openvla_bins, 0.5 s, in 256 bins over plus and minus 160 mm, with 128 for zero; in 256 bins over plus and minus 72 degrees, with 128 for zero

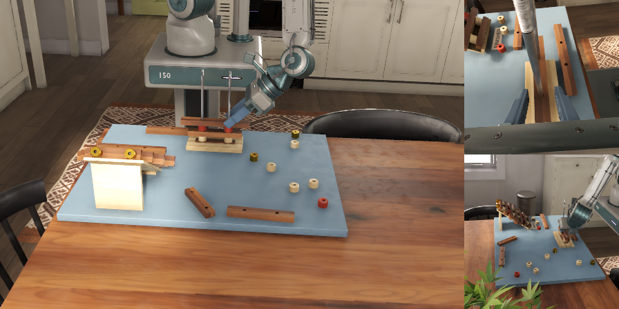R -5 -91 1297, -73 58 37, 6 -48 87, 38. Camera 1402, 3 -88 -48

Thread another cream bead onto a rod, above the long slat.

186 108 115 127 144 137 89
